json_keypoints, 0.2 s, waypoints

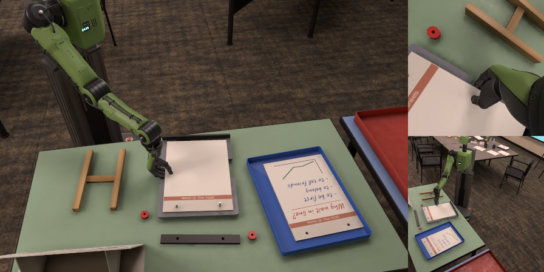R 649 -106 37, 52 43 -74, -56 -48 -67, 12, tips 15 41 123, 22 70 126, 4 66 127, -13 70 123. Base. Camera 1372 -683 1170, -48 52 -71, 74 67 -1
{"arm": {"points": [587.3, -158.3, 125.4, 658.5, -98.8, 47.6, 640.4, -114.1, 26.0], "thumb": [14.7, 41.3, 122.6], "index": [21.6, 70.4, 125.6], "middle": [3.7, 66.4, 127.1], "ring": [-13.0, 70.4, 123.2]}, "base": [0.0, 0.0, 0.000]}

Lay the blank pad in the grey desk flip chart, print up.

{"arm": {"points": [588.5, -159.6, 125.8, 661.0, -98.3, 49.7, 638.2, -117.5, 23.0], "thumb": [13.7, 36.2, 123.6], "index": [21.6, 74.4, 125.6], "middle": [3.7, 70.3, 127.1], "ring": [-13.0, 74.4, 123.2]}, "base": [0.1, 0.0, 0.000]}
